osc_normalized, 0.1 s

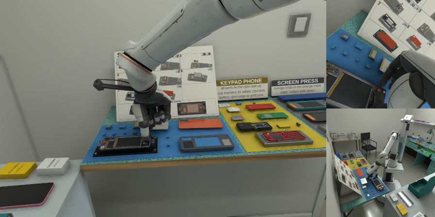R 557 -285 21, -5 8 -100, 39 -92 -9, 5, tips 24 48 155, 25 86 157, 9 62 102, -14 59 91, -30 55 84. Camera 199 216 378, 47 -79 -39, -87 -48 -6

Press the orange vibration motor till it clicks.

[0.000, 0.000, 0.000, 0.000, 0.000, 0.000, 0.93, 0.000, 0.000, 0.000, 0.000, 0.000, 0.000, 0.002, -0.002, 0.009, 0.000, 0.000, 0.000, 0.000, 0.000, 0.000]
